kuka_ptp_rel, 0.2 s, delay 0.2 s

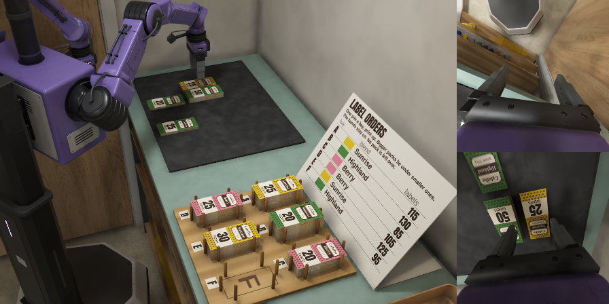R joints 128 -13 5 62 26 -77 68, 618 -116 936, -1 0 -100, 57 82 -1, 69. L joints 168 16 31 141 -19 -48 51, 310 131 934, 0 0 -100, 26 97 0, 94. Torso joints 692. Base. Camera -640 -1158 1831, 64 46 -62, 58 -81 0

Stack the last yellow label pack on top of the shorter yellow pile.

R: PTP_REL {A1 -0.33, A2 -0.06, A3 -0.01, A4 -0.25, A5 -0.06, A6 0.05, A7 0.05}
L: PTP_REL {A1 -0.07, A2 0.04, A3 -0.07, A4 -0.09, A5 -0.01, A6 -0.06, A7 -0.07}
